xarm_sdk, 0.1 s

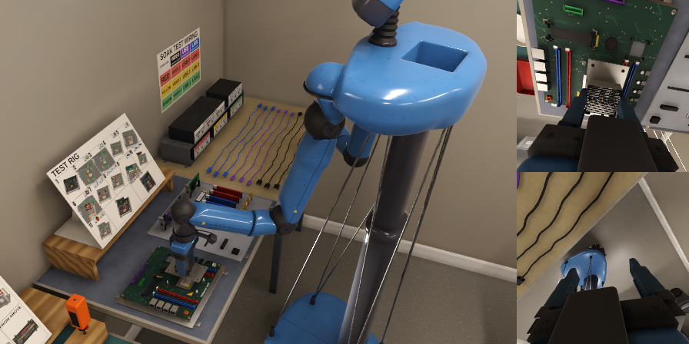R 360 -411 96, 0 0 -100, -29 -96 0, 94. L 360 502 87, 0 -1 -100, 24 -97 1, 54. Base. Camera -344 1247 1178, 42 -70 -58, -83 -55 5
right.set_servo_cartesian([359.9, -410.8, 95.6, -179.8, -0.1, -17.0])
right.set_gripper_position(850)
left.set_servo_cartesian([360.2, 501.8, 87.3, 179.6, -0.1, 14.1])
left.set_gripper_position(491)
base.move(0.0, 0.0, 0.0)

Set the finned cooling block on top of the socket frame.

right.set_servo_cartesian([359.8, -411.1, 95.4, -179.8, -0.1, -17.0])
left.set_servo_cartesian([351.4, 518.4, 81.3, 179.9, 0.0, 14.1])
left.set_gripper_position(400)
base.move(0.0, -0.1, 0.0)
